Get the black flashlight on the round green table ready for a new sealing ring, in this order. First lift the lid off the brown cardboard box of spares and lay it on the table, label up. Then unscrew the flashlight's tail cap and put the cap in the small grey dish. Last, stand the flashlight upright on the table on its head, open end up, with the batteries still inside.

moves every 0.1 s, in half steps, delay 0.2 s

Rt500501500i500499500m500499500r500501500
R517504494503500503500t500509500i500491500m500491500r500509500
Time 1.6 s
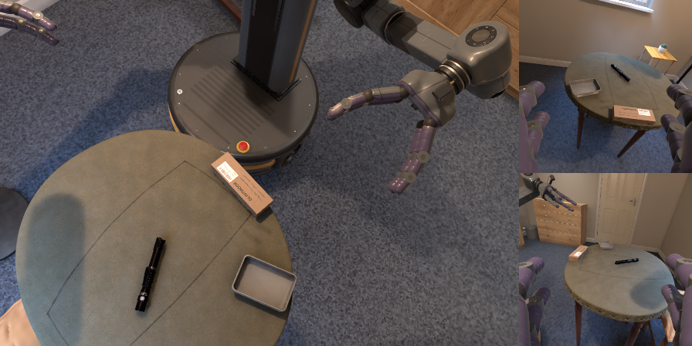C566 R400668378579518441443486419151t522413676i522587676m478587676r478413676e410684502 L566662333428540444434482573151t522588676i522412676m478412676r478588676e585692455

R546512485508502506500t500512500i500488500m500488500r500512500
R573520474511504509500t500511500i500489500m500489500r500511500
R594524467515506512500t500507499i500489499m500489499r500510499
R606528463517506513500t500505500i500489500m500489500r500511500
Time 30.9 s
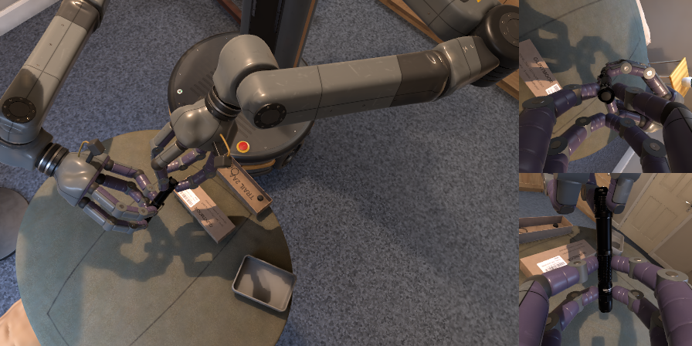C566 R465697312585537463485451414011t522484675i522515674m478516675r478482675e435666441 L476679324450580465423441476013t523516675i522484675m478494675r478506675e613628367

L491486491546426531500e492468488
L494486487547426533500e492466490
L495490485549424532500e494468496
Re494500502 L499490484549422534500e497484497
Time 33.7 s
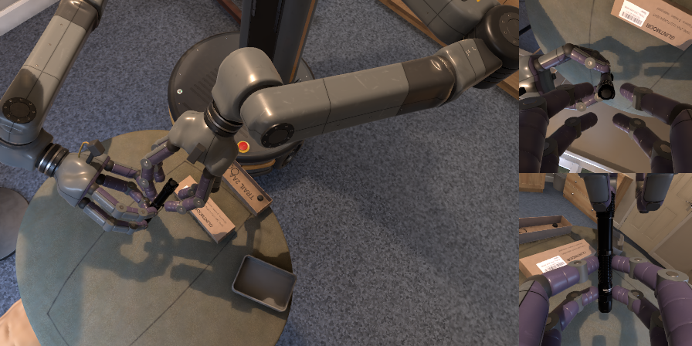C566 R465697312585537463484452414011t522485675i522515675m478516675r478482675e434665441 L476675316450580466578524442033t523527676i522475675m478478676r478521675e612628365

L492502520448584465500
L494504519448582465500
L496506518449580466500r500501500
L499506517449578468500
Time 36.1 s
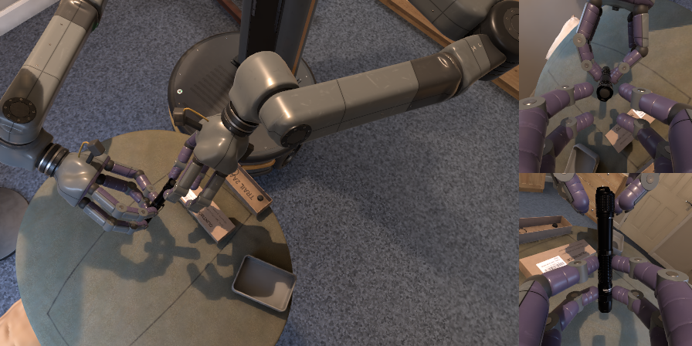C566 R465697312585537463484452414011t522485675i522515675m478516675r478482675e434665441 L483680318450579466513546588031t522525676i522475675m478475676r478525676e618631372

L491490491451576468500
L492492494465554478500
L497496499486522490500
hold
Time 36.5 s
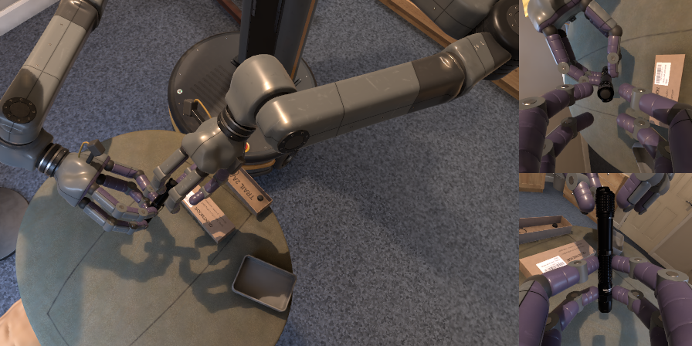C566 R465697312585537463484452414011t522485675i522515675m478516675r478482675e434665441 L481678315450579466565561546031t522525676i522475675m478475676r478525676e616627369

hold
Lt500499500m500501500r500499500
Lt500491500i500509500m500505500r500491500
Lt500496500
Lt500496500i500504500m500505500r500496500
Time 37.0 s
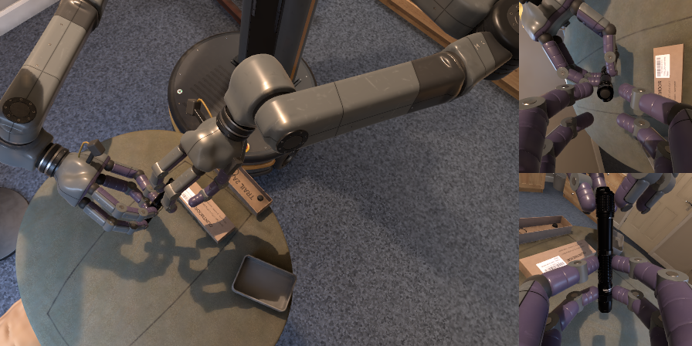C566 R465697312585537463484452414011t522485675i522515675m478516675r478482675e434665441 L481678315450580466568560541030t522525676i522475675m478475676r478525676e616626369

Li500499500m500505500r500496500
Lt501500500m500505500
Lt500494498i500511497m500509497r500490497
Lt500483493i500526490m500521490r500478490
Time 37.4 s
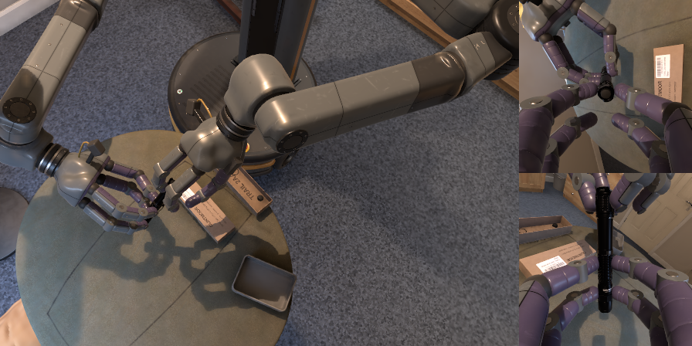C566 R465697312585537463484452414011t522485675i522515675m478516675r478482675e434665441 L481678315450580466568560541020t522519676i522480676m478481676r478518676e616626369

Lt500477490i500534484m500528485r500470484
L501500502506490504500t500480491i500529486m500519490r500480489
L503502503514476510500t500482492i500526488m500516493r500484492
L506506506528456520500t500484493i500524490m500513494r500487494
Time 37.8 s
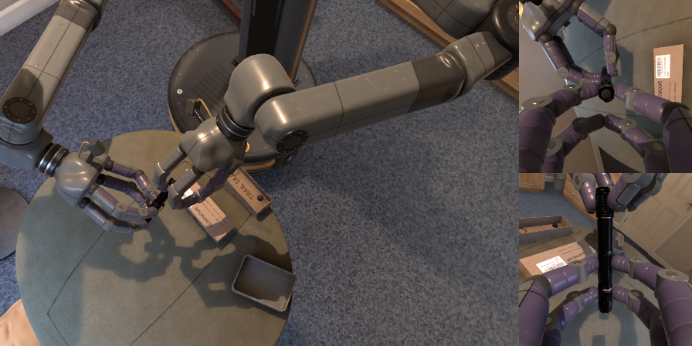C566 R465697312585537463484451414011t522485675i522515675m478516675r478482675e434665441 L481678315450580466568560541015t522517675i522483675m478492671r478506671e616626369

L508508510541436529500t500485494i500522491m500511495r500489495e508516512
L506508513546426531500t500486495i500521492m500510496r500490496
Rt499523490i501464479m501462478r501535482 L505510515549424532500t500487495i500520492m500509496r500491496
L501506516549424532500i500519492m500508496r500492496
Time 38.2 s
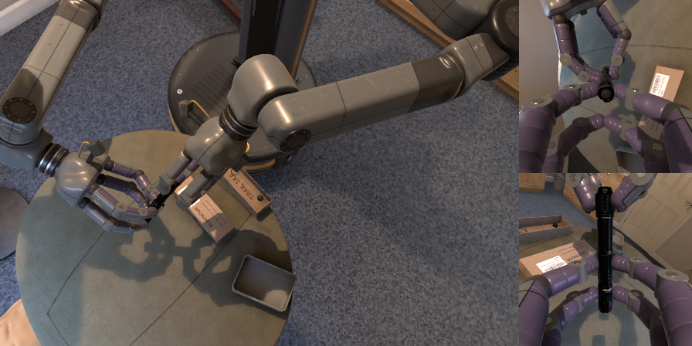C566 R465697312585537463484452414011t522485675i522515675m478516675r478482675e434666441 L483679316450579466541557572015t522517675i522483675m478492672r478506672e617629371

L500506519548426530500t500488495i500517493m500507497r500493497
L496504518546426531500t500489496i500516494m500506498r500494498
L493502517546426531500m500505498r500495498
L490500516546428531500t500490496i500515494e497500497
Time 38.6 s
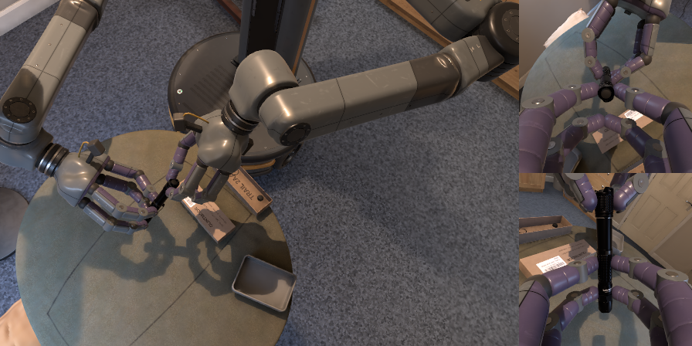C566 R465697312585537463484452414011t522484676i522515675m478516675r478482675e434666441 L483681320450580466480527594015t522518676i522483676m478492672r478506672e618633373

L490500514546428531500m500504498r500496498e496498495
L487496513546426531500t500491496i500514495e492496490
L485494511548426530500r500497498e491494486
L484494508547428533500t500491497m500503499e489488487
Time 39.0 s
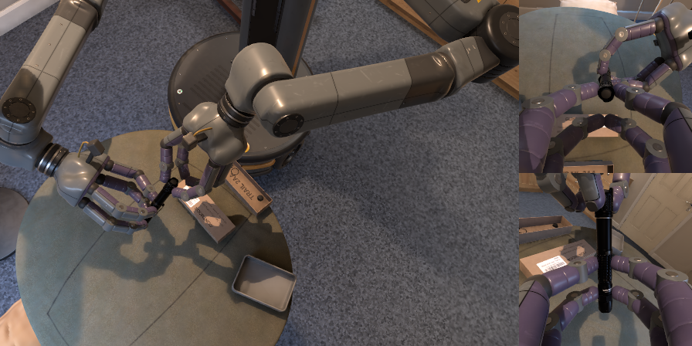C566 R465697312585537463484451414011t522484676i522515675m478516675r478482675e434665441 L481681323450579466430486570016t522518676i522483676m478491672r478507672e617634372

Rt500524489i501465480m501462478r501535482 L485492505546428531500t500490496m500504498r500495498
L486490503546426531500t500489496i499516494m500506498r500494498
L485490501546426531500
L487490498547428533500i499516494
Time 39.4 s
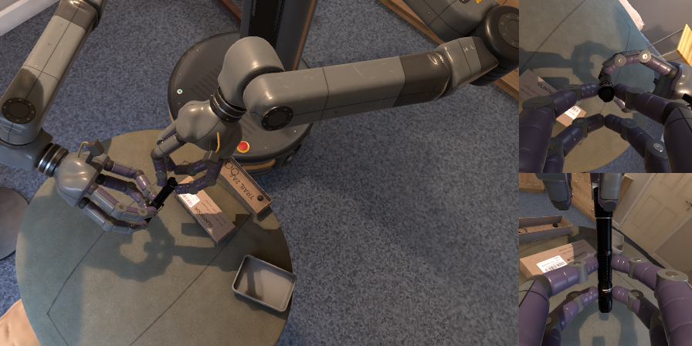C566 R465697312585537463484452414011t522484676i522515674m478516675r478482675e434665441 L478680325450580466414450511016t522518676i522483676m478491672r478507672e615631369

L487488494547428533500t500490496i499515494m500505498r500495498e491466486
L489490491546426531500e490456482
L490490489546426531500t500491497i499514495m500504498r500496498e491464486
L493488485549426532500i499514495e495468491
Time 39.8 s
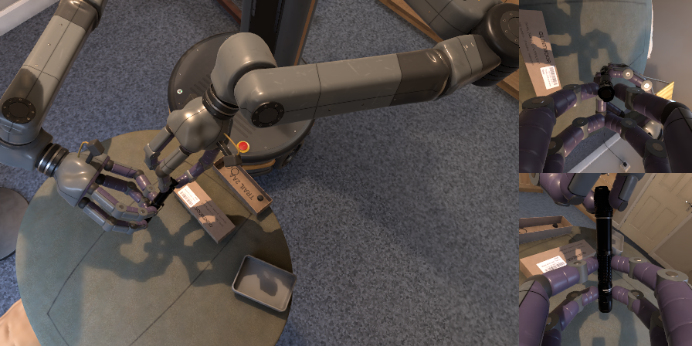C566 R465697312585537463484451414011t522484676i522515674m478516675r478482675e434665441 L475677324450579466440439447016t522518676i522483676m478491673r478507673e613625366

L497490484549426532500i499514495m500503498e496470495
L501492483549424534500i499513495r500497498e496486495
L501492483550420536500i499513496m500503499r500497499e500502500
L505496484552416535500e501518504
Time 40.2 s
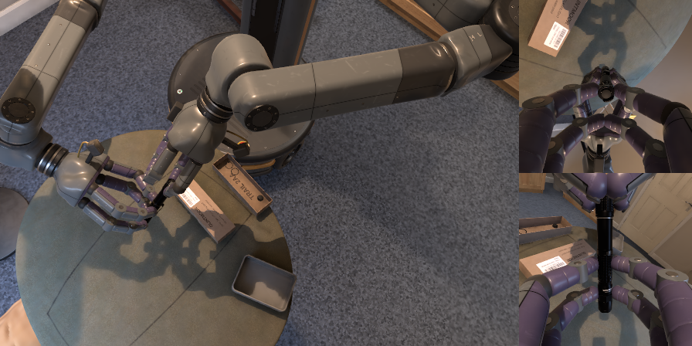C566 R465697312585537463484452414011t522484676i522515675m478516675r478482675e434665441 L474676321450580466496459409016t522518676i522483676m478491672r478507672e611617363

L509498482554414537500i499514495m500504499r500496499e502536506
L511500484554414537500i499513495e503550509
L516506486556414536500t501491497i499512495m500503499r500497499e509560516
L518506490555412539500t501492497i499512496m500502499r500498499
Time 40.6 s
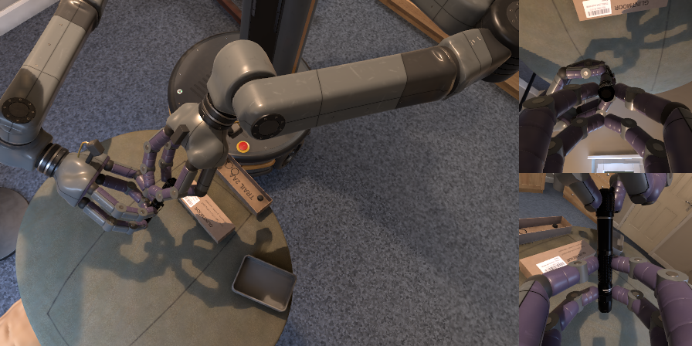C566 R465697312585537463484452414011t522485675i522515675m478516675r478482675e434665441 L475674317450579466560504420016t522518676i522483676m478491673r478507673e612621364

L519510494554412537500i499511496
L516510497551420534500i499510496m500501499r500499499
L510506499532450521500i499510496
L503502501511482507500i499511496
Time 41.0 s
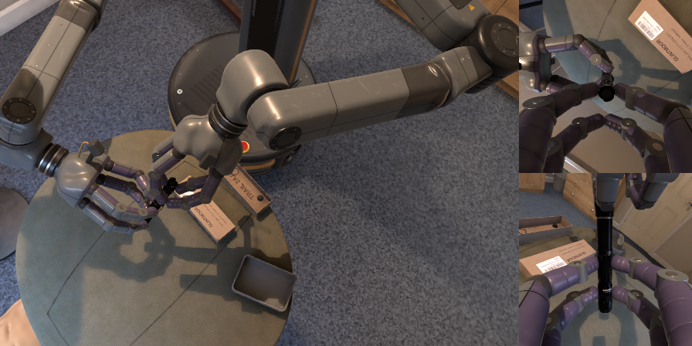C566 R465697312585537463484452414011t522485676i522515675m478516675r478482675e434666441 L479676315449579466586548484016t523518676i522483676m478491673r478507673e613637368

Li499512496m500503499r500497499
Lt499490496i499513495
Lt500493497i499510496
Lt500498499i500503499m500501500r500499500
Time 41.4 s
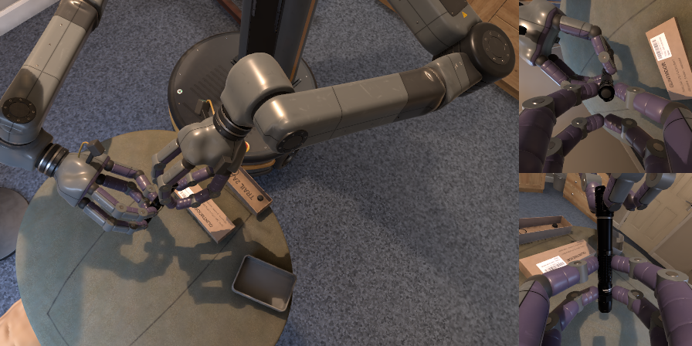C566 R465697312585537463484452414011t522485676i522515675m478516675r478482675e434665441 L480676315449579466582557511016t523518676i522483676m478490672r478507672e612642370

L500500500497502499500t500501500i500499500m500499500r500501500
L498500501494508496500t500502500i500498500m500497500r500503500
L496498501489518491500t500503500i500497500m500496500r500504500e504476492
L490494501470546480500t500504500i500496500m500495500r500505500
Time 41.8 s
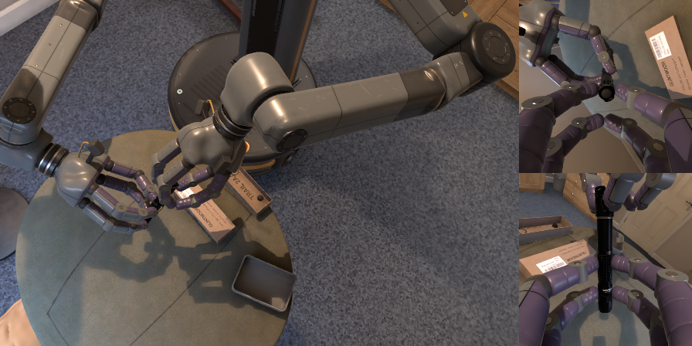C566 R465697312585537463484452414011t522485676i522515675m478516675r478482675e434666441 L480676315450579466582556508019t522520676i522482676m478490673r478508673e613642370

L484492503454572469500t500505500i500494500m500491502r500512502
L484490508448584465500t500503500m500490502r500512502
L484492509446586463500m500492502r500510502
L485496513446586465500m500495502r500506502e493438485
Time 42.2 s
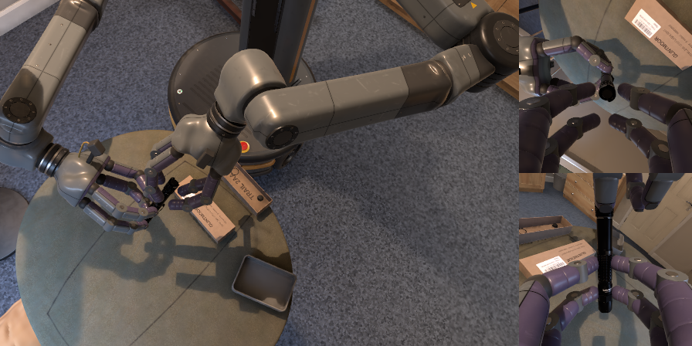C566 R465697312585537463484452414011t522484676i522515675m478516675r478482675e434665441 L477675315450580466585536461029t522525676i522477676m478483674r478516674e612633367

L487498517446586465500m500497501e497448491
L490502520446586465500
L494502519446584465500r500501500
L497504518449580466500
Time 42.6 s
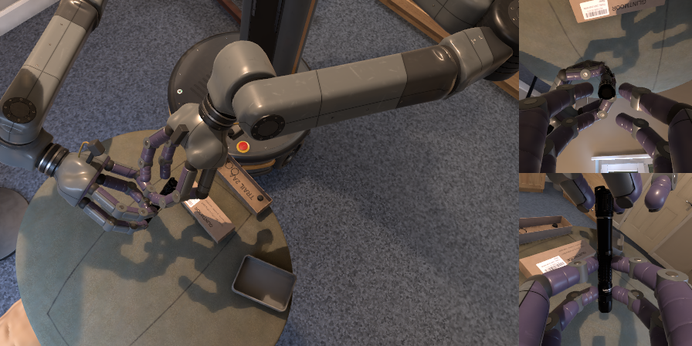C566 R465697312585537463484452414011t522484676i522515675m478516675r478482675e434665441 L474675318450579466543489410031t522525676i522475676m478476676r478524676e611619363

L499506517451578466500
L501508516451576468500
L505510515451576468500
L511510513453574467500
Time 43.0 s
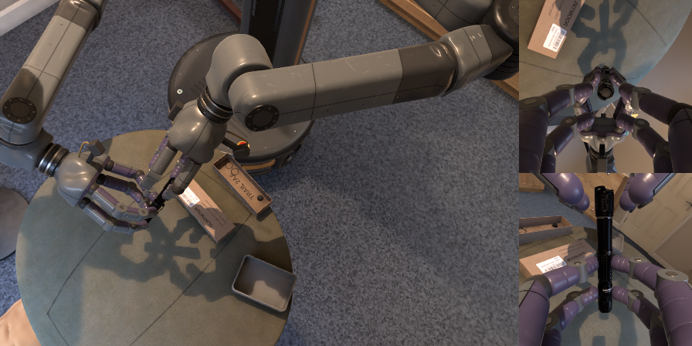C566 R465697312585537463484452414011t522484676i522515675m478516675r478482675e434665441 L474676322450580466478450416031t522525676i522475676m478475676r478525676e611618363

L511510509454572469500
L511510507455572471500
L512510504454572469500
L516508503454572469500e511514515
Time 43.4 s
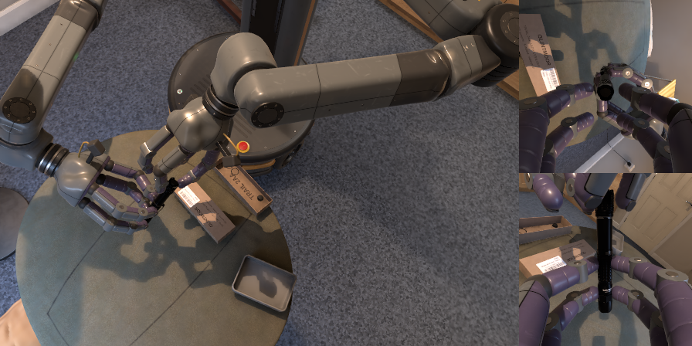C566 R465697312585537463484452414011t522484676i522515675m478516675r478482675e434665441 L476678325450579466428440465031t522525676i522475676m478475676r478525676e613627366

L515508499454572469500
L514508497454572469500
L513504494455570471500
L514504491456570470500
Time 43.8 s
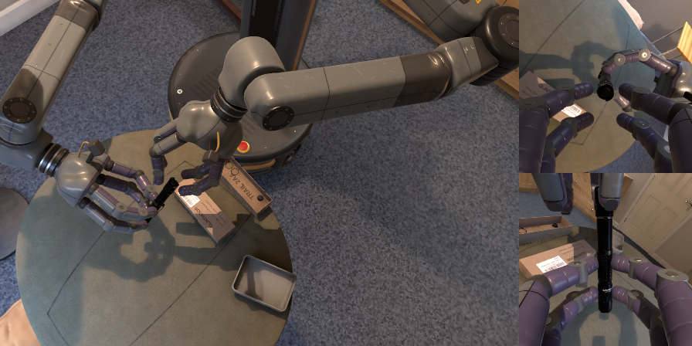C566 R465697312585537463484452414011t522484676i522515675m478516675r478482675e434666441 L479680325450579466414458530031t522525676i522475676m478475676r478525676e616632370

L513502489454572469500
L511502488454572469500
L510500486454572469500
L507496483454572469500
